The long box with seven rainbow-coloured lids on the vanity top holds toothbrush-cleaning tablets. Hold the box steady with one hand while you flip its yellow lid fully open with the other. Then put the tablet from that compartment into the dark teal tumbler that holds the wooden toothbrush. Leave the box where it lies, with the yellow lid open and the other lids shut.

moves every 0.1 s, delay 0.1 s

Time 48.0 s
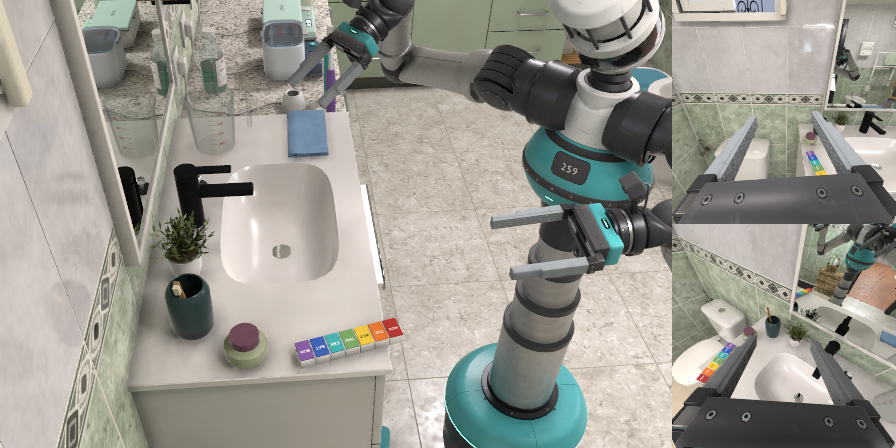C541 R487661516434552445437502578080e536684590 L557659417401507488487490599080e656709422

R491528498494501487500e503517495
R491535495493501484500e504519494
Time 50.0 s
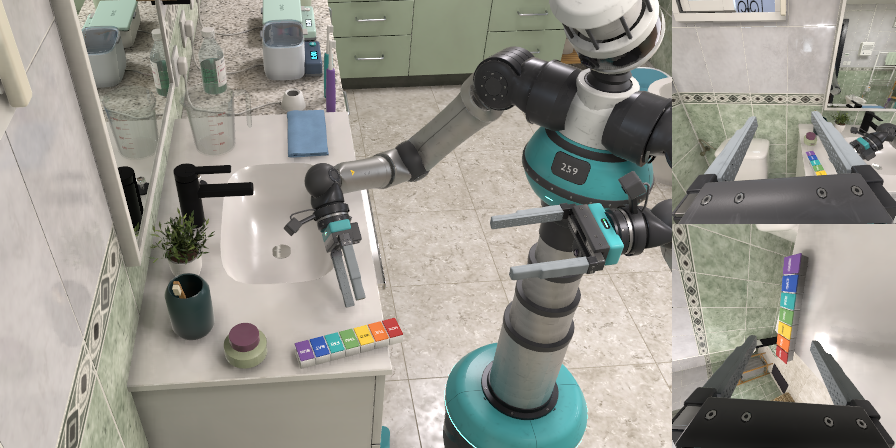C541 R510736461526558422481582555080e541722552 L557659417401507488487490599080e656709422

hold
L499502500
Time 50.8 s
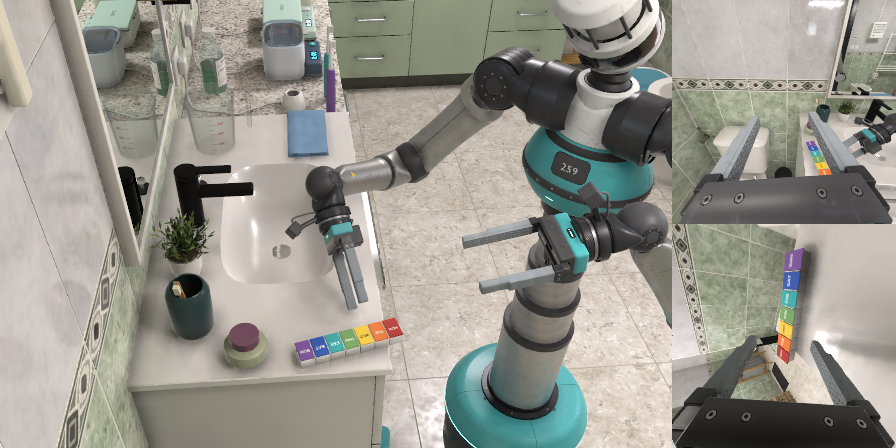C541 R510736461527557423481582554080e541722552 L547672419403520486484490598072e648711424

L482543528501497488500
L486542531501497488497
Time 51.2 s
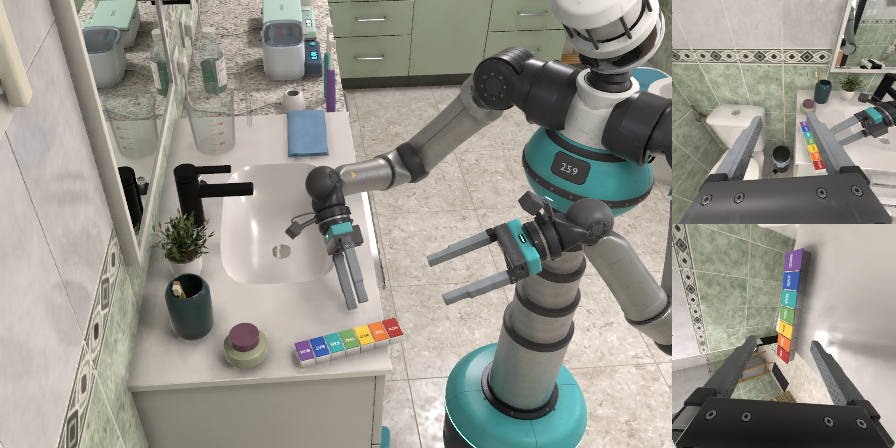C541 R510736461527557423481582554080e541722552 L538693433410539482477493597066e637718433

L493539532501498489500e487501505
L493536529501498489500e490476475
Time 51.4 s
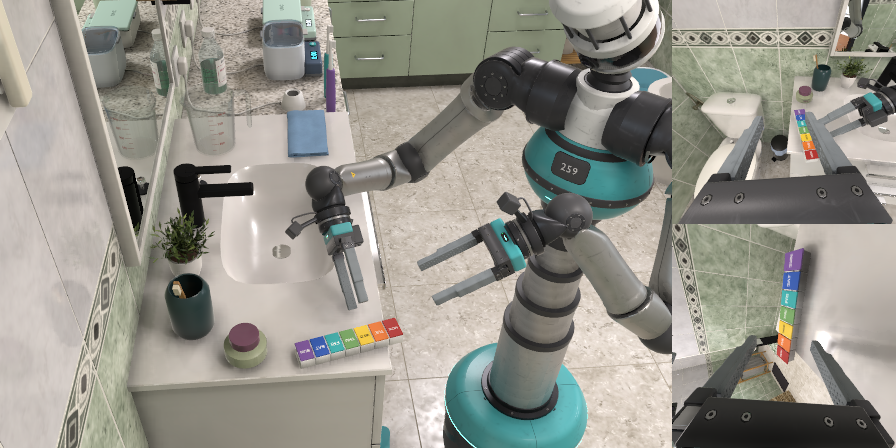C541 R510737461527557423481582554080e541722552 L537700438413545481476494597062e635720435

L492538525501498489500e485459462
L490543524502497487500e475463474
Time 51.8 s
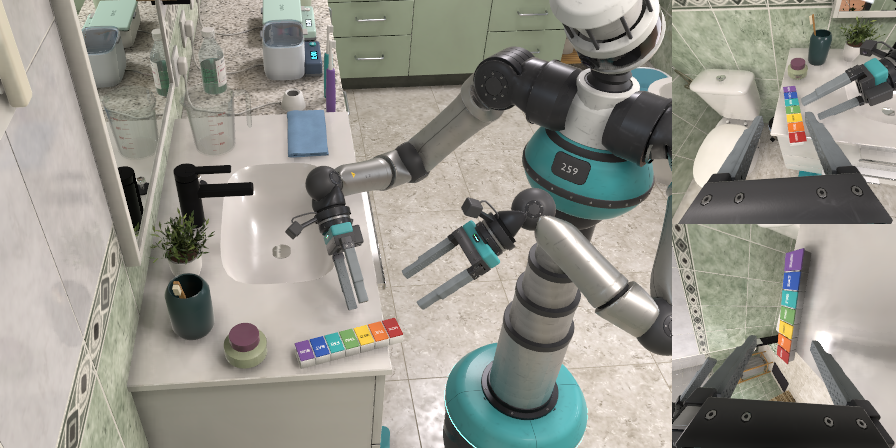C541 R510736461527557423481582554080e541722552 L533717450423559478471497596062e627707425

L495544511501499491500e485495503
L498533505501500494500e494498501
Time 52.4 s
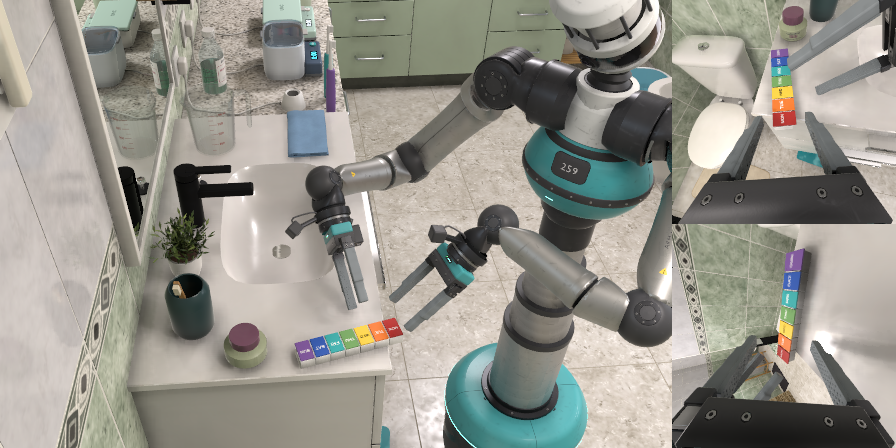C541 R510736461527557423481582554080e541722552 L530738456433571477468500595062e620704425

hold
hold
R500500500500500500460 L494507498
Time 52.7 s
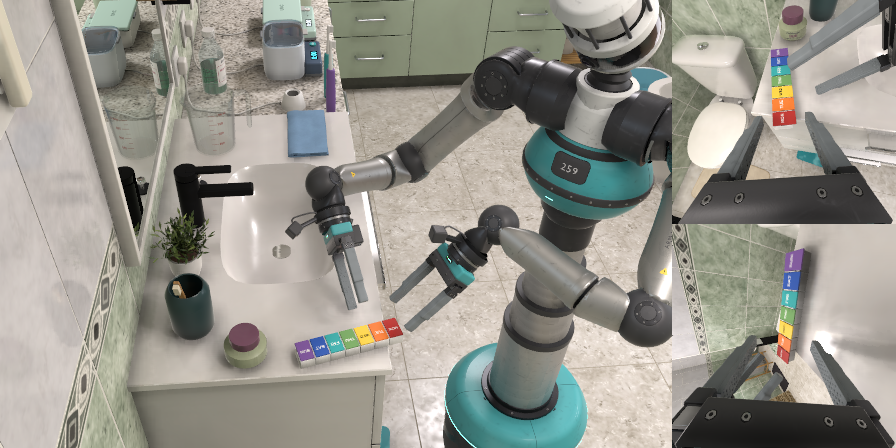C541 R510736461527557423481582554080e541722552 L530738456433571477468500595062e620704425

R500500500500500500460 L489515496
R500500500500500500460 L485519495
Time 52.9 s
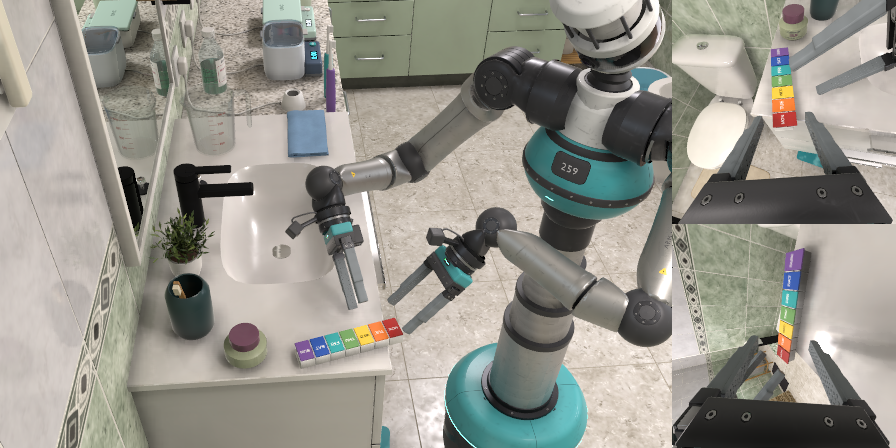C541 R510736461527557423481582554070e541722552 L528740455433571477468500595062e620704425

R500500500500500500466 L484519494
L486516495
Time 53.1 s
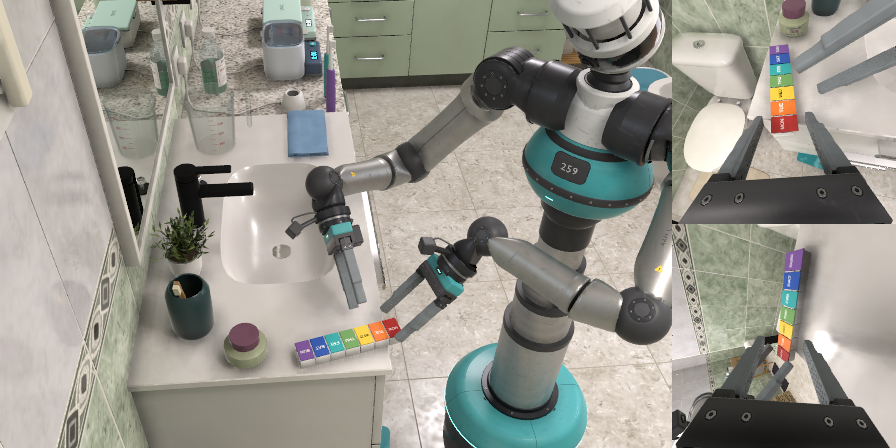C541 R510736461527557423481582554052e541722552 L525744454433571477468500595062e618703426

R500502499 L488513496
R500508494500501500500 L493507498
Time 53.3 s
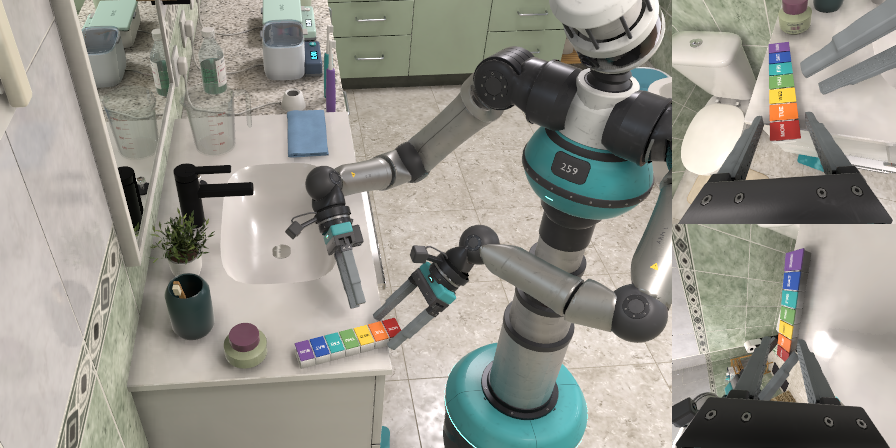C541 R510736461527557423481582554034e541722552 L522747453433571477468500595062e617702426

R501515489
R502515487500501500500
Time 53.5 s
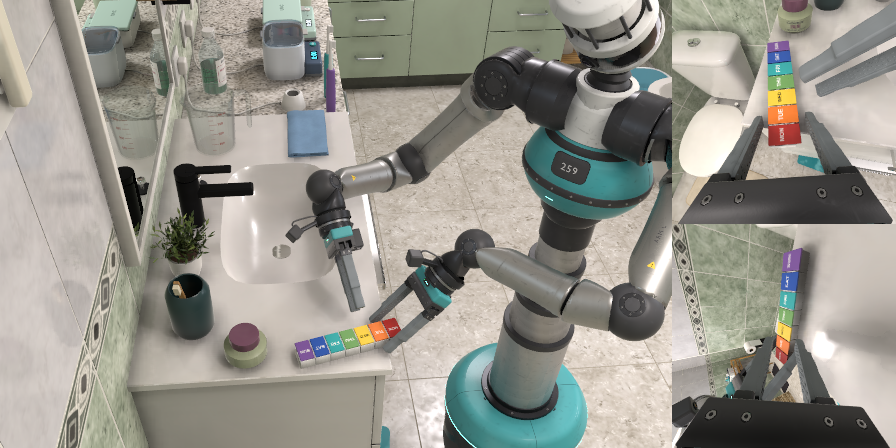C541 R510739459526557422482582554032e542723551 L521749453433571477468500595062e615702427

R502512488
R502506492
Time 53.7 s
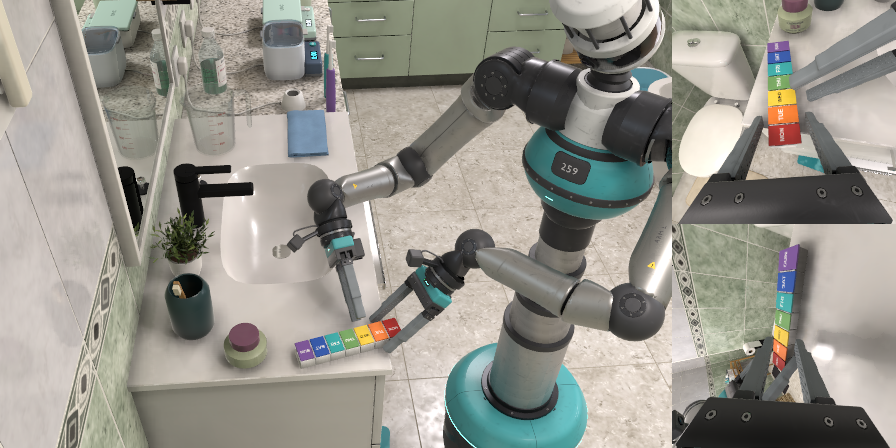C541 R511742456526557422482582555032e542723549 L521748453433571477468500595062e616702427

hold
hold
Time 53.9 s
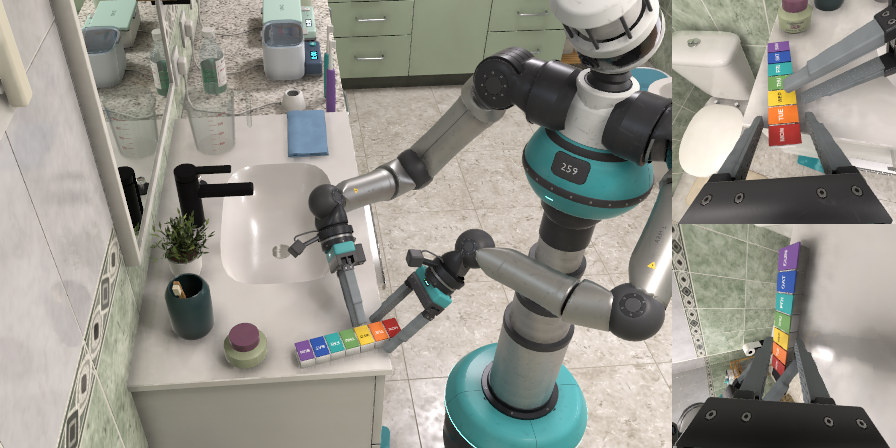C541 R511743455526557422482582555032e543724548 L521748452433571477468500595062e616702427

L500501500500500500460
L500501500500500500460
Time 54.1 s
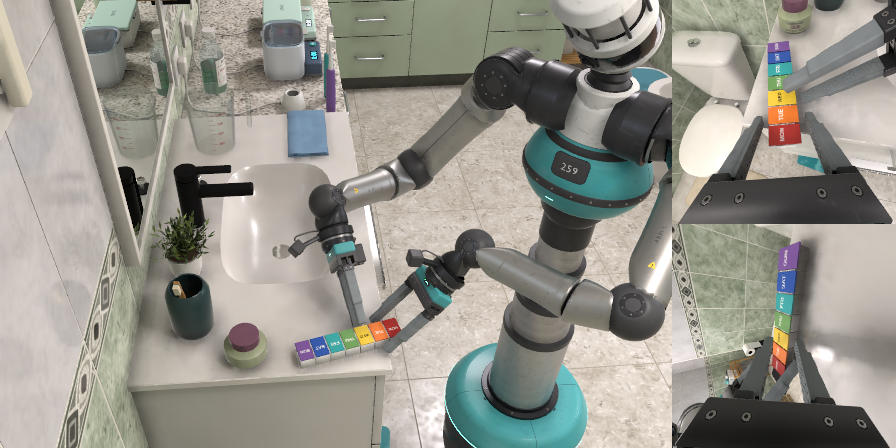C541 R511743455526557422482582555032e543724548 L521748453433571477468500595061e616702427

L500500500499500500460
L500499500500500500460
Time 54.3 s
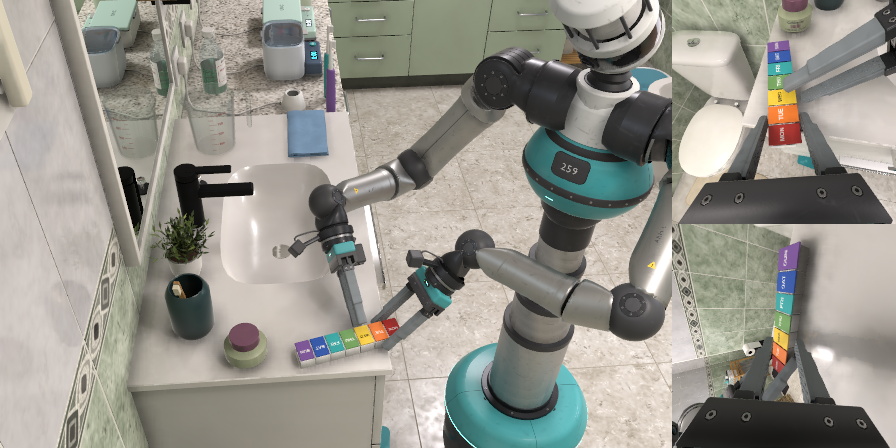C541 R511743455525557422482582555032e543724548 L521749452433571477468500595042e615702426

R500501500 L500499500500500500490
L500500500500500500490
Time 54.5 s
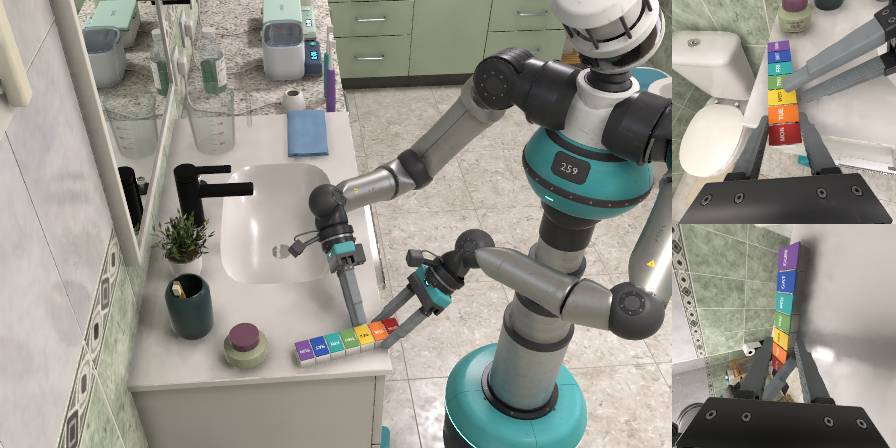C541 R511743455525557422482582555032e543724548 L521748452433571477468500595041e615701426

L500500500500500500490
hold
hold
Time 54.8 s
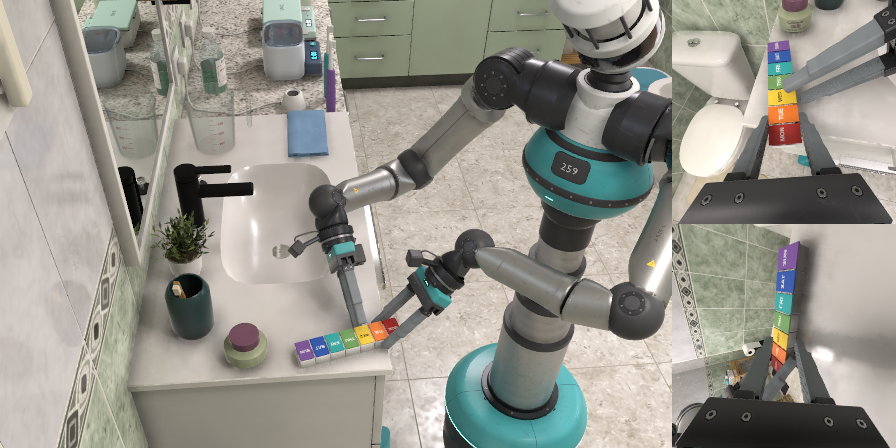C541 R511743455525557422482582555032e543724548 L521749452433571477468500595041e615701426

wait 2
R502500496 L500502500500500499500
R503499492 L500503500
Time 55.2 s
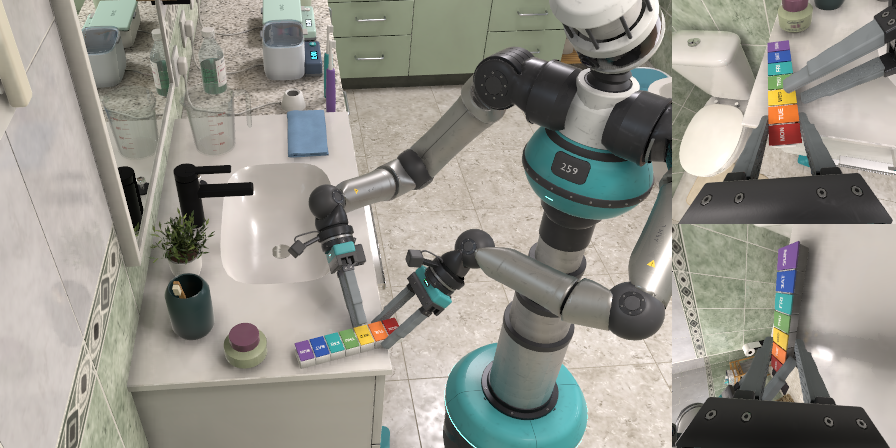C541 R511743455525557422482582555032e543724548 L521749452433571477468500595041e615701426

R502499492
R501499496 L500503500501500498500
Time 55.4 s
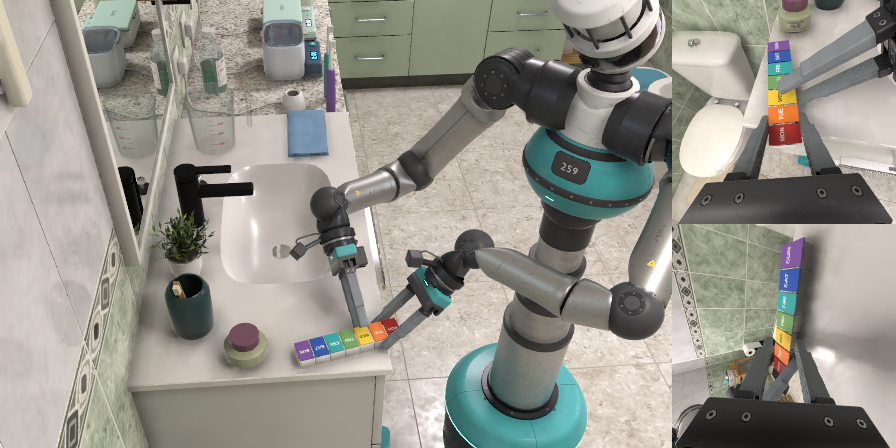C541 R512743453526557422482582555032e543724547 L521749452433571477468500595041e615701426

R500497498
R500494499
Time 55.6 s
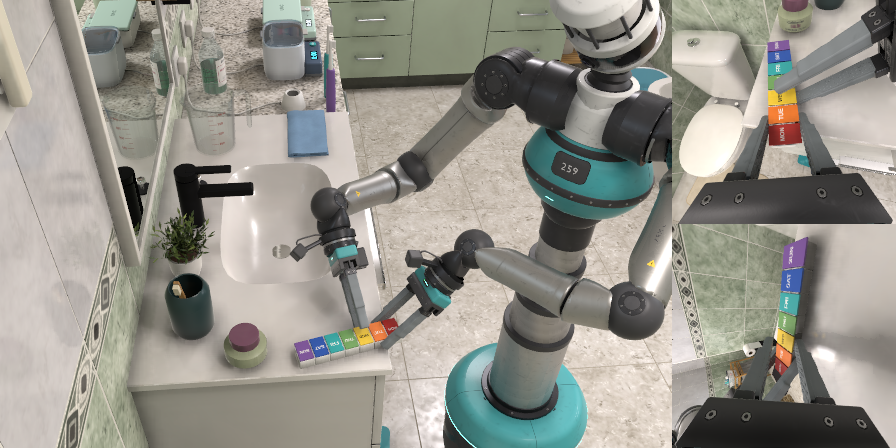C541 R512743452525557422482582555032e543724546 L521749452433571477468500595041e615701426

R500492499
R500490499
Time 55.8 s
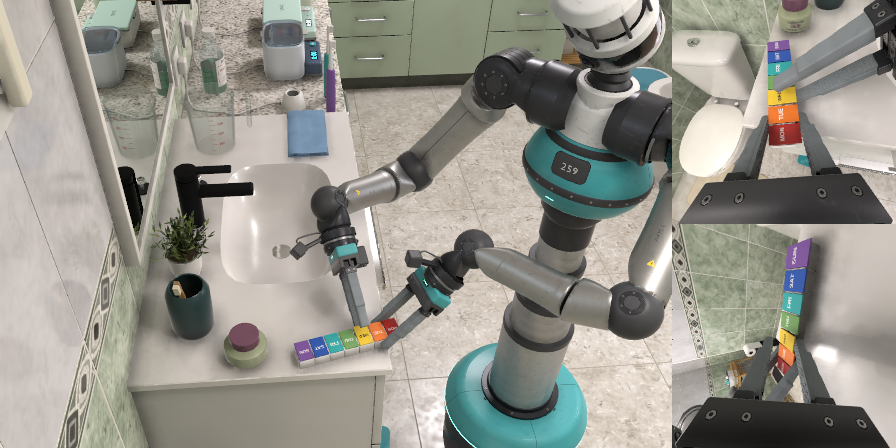C541 R512741452525557422482582555032e542724546 L520749452433571477468500595041e615701426

R501488495
R503486490
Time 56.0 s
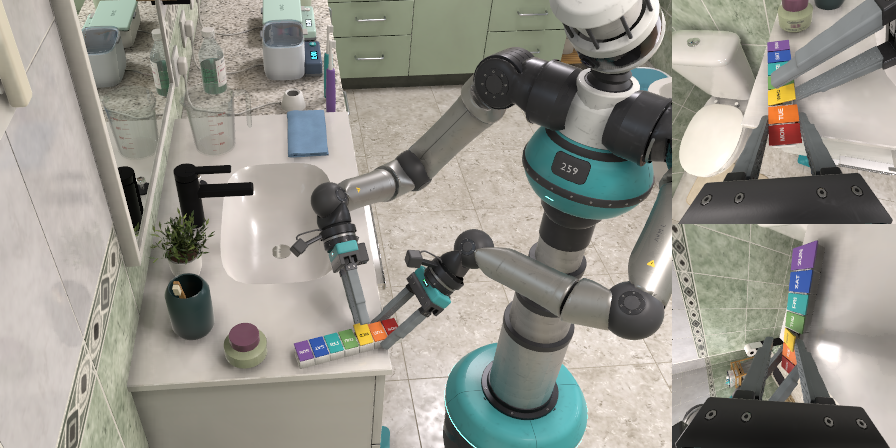C541 R512739452525557422482582555032e542724546 L520749452433571477468500595041e615701426

R504487486
R505489483
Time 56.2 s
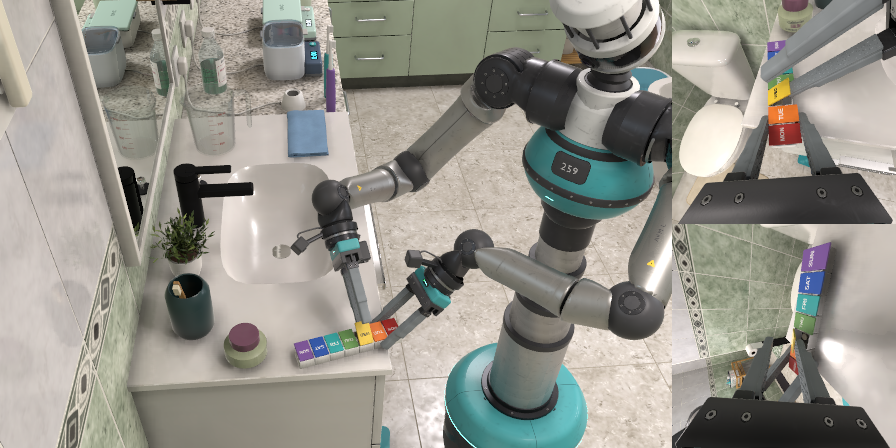C541 R513736449525557422482582555032e541723544 L520749452433571477468500595041e615701426

R506493482
R506497483
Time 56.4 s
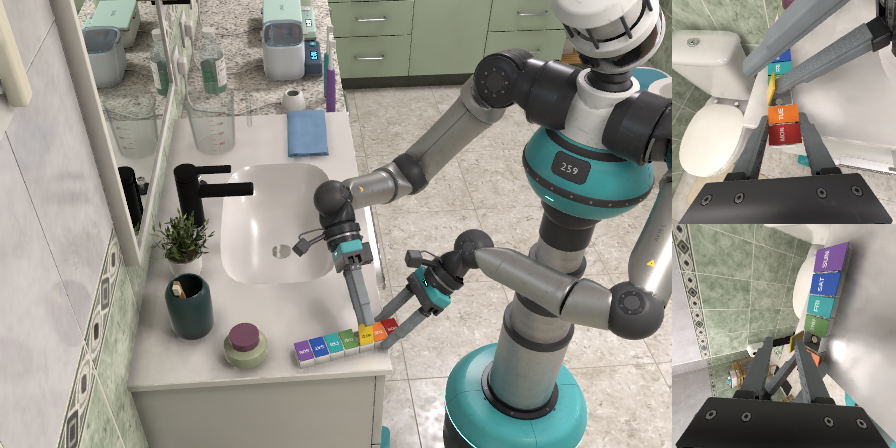C541 R514734445526557422482582555032e539723542 L520749452433571477468500595041e615701426

R504501487
R502502491
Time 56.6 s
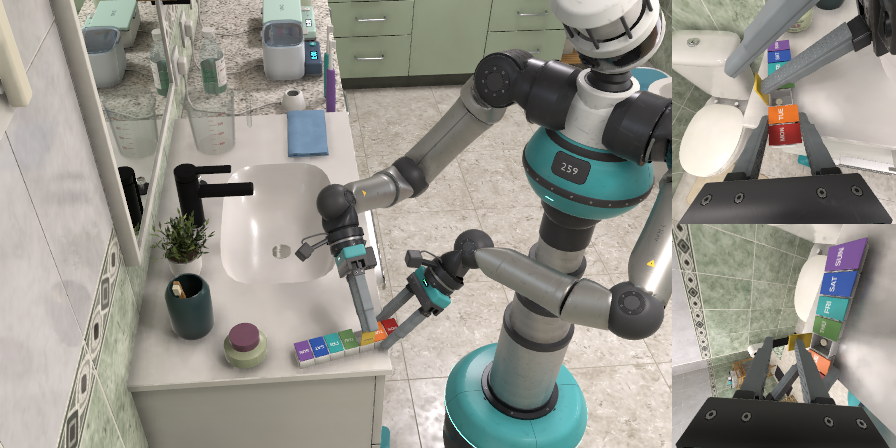C541 R516733442526557422482582555032e539723539 L520749452433571477468500595041e615701426

hold
R500501499
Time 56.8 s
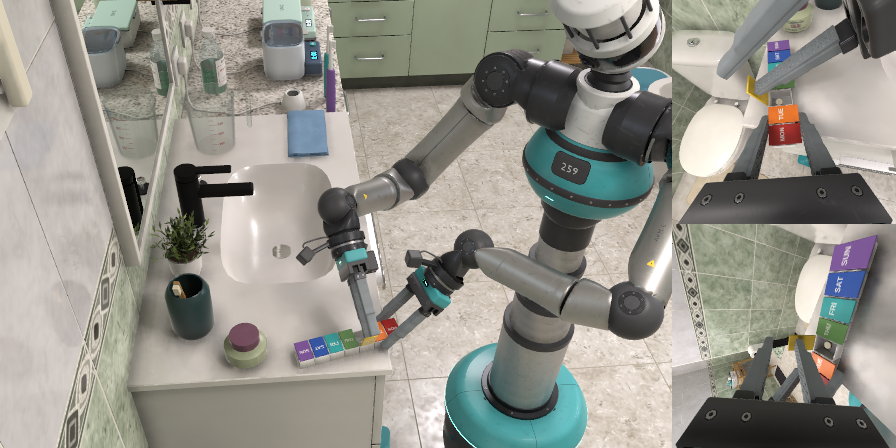C541 R516734440526557422482582555032e539723537 L520749452433571477468500595041e615701426

hold
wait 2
R498501505504500502500 L501504500
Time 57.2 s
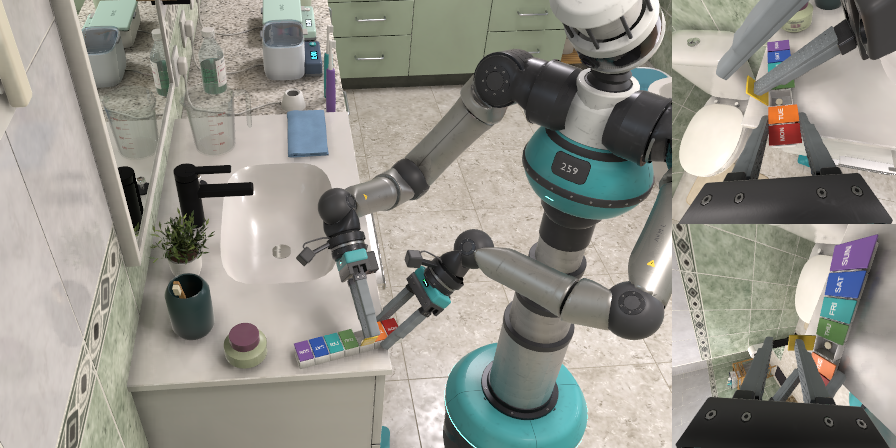C541 R516734440525557422482582555032e539723537 L520749452433571477468500595041e615701426

R496502511508500503500e494496502 L501505500501500498500
R494502517512500504500e489493502
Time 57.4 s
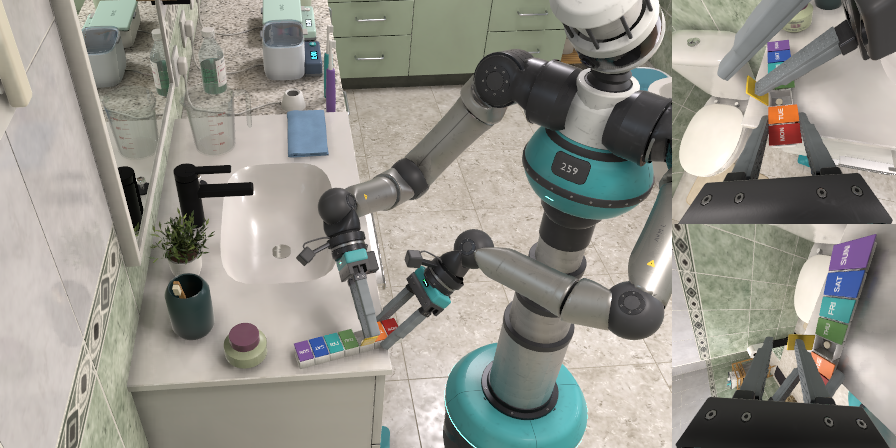C541 R516734441525559423482580556032e539722538 L520749452433571477468500595041e615701426

R492502522516500505500e485489504
R491502524518500506500
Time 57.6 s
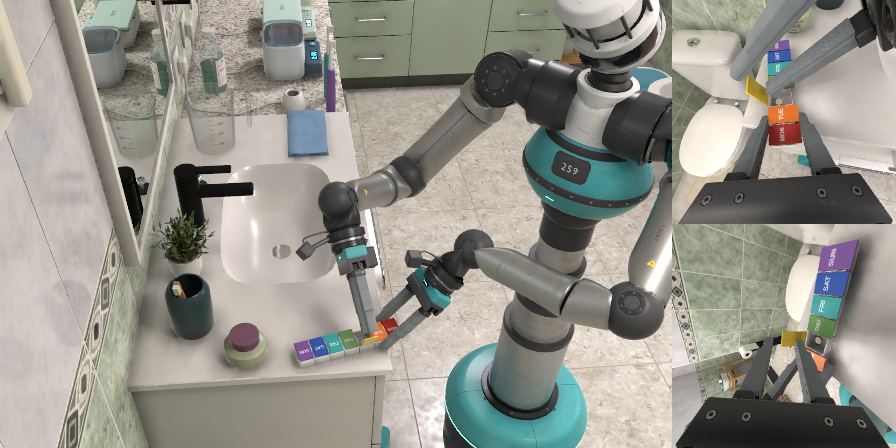C541 R515735445523566429479575563032e537721538 L520749452433571477468500595041e615701426

R492502523518500506500
R495504516517500505500
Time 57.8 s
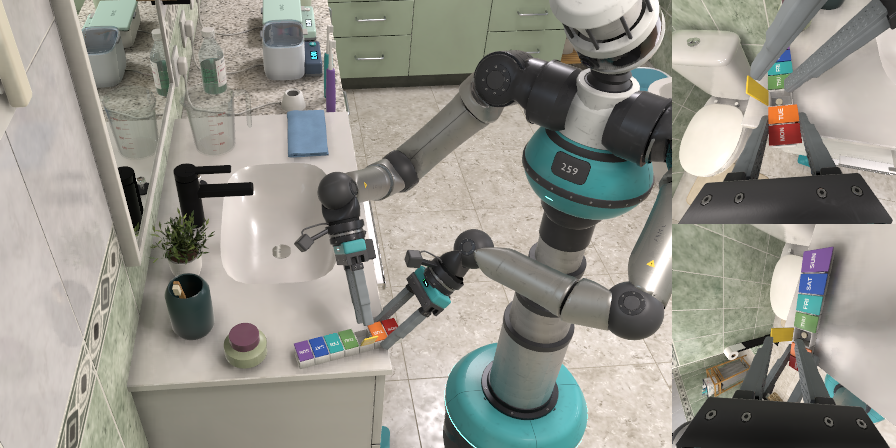C541 R513735450520576438476565572032e533718539 L520749452434571477468500595041e615701426

R497504508517500505497
R499505501518499506500e485484480
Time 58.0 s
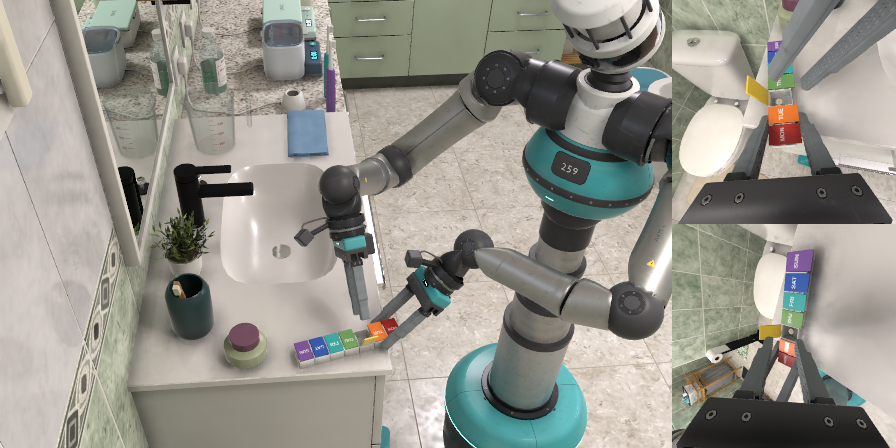C541 R512736454516584448474554580032e530715538 L520749452434571477468500595041e615701426

R500504498518499506500e483481478
R500504497518500506500e485480477
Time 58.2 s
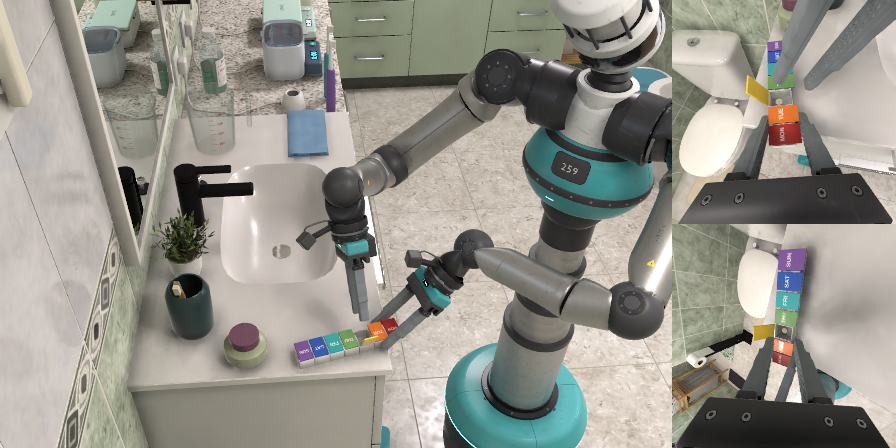C541 R512737454513591460471542586029e527712534 L520749452434571477468500595041e615701426

R500504497517500506496e488480475
R501504496517500506500e490480473
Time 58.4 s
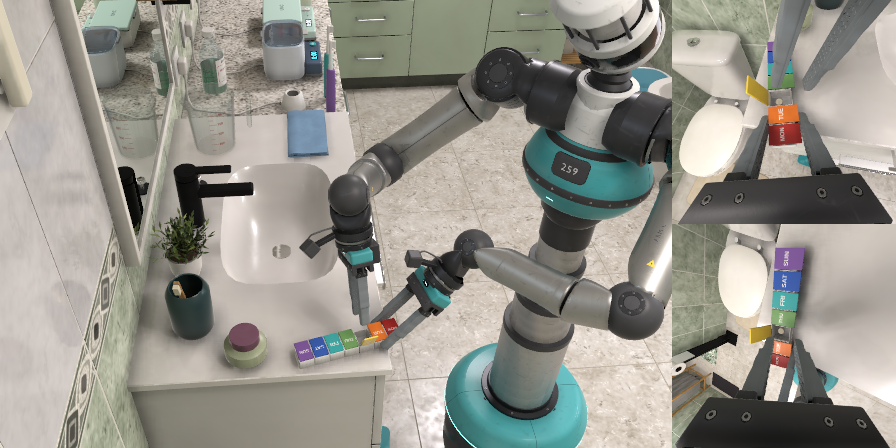C541 R512738454509596473470528591029e523708529 L520749452434571477468500595041e615701426

R501503497516500505500e493482473
R501502497513500504500
